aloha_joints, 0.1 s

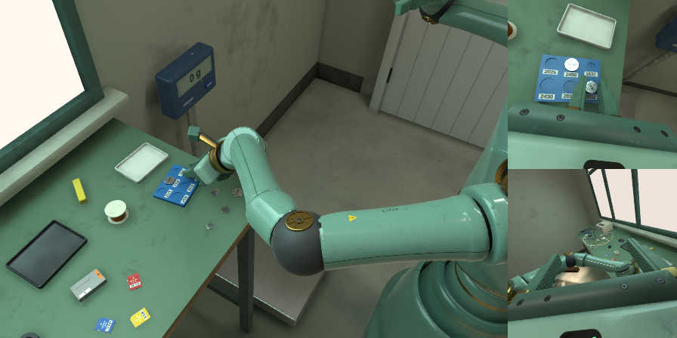R joints 88 28 -43 128 -130 61 21, 432 44 450, 34 94 -7, 93 -35 -12, 110. L joints 88 37 -95 82 -159 58 55, 713 230 31, 72 2 -70, 3 -100 0, 19. Torso joints 246. Camera 250 719 773, 34 -57 -75, -85 -52 1
[1.531, 0.644, -1.665, 1.423, -2.783, 1.018, 0.953, 0.17, 1.532, 0.487, -0.744, 2.239, -2.272, 1.058, 0.364, 1.00, 0.246]

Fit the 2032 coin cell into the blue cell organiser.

[1.515, 0.643, -1.661, 1.419, -2.807, 1.004, 0.973, 0.15, 1.532, 0.487, -0.744, 2.239, -2.272, 1.058, 0.364, 1.00, 0.246]
